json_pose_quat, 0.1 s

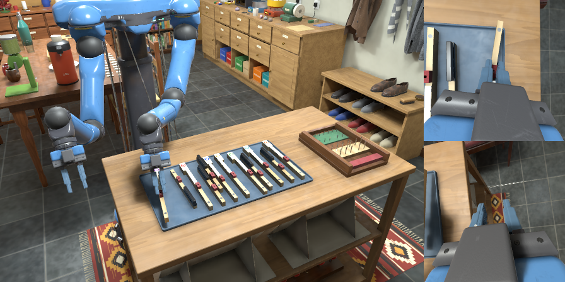R 653 -395 128, 61 1 -79, 2 -100 0, 34. L 718 -153 72, 61 -10 -79, -16 -99 0, 12. Base. Camera 1558 -345 775, -78 35 -52, 43 90 -2
{"right": {"position": [0.653, -0.395, 0.128], "rotation": [0.005, -0.946, -0.009, -0.323], "gripper": 0.034}, "left": {"position": [0.718, -0.153, 0.072], "rotation": [0.026, 0.943, -0.074, 0.325], "gripper": 0.012}, "base": [0.000, 0.000, 0.000]}

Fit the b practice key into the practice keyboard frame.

{"left": {"position": [0.718, -0.141, 0.103], "rotation": [0.026, 0.943, -0.074, 0.324], "gripper": 0.000}}
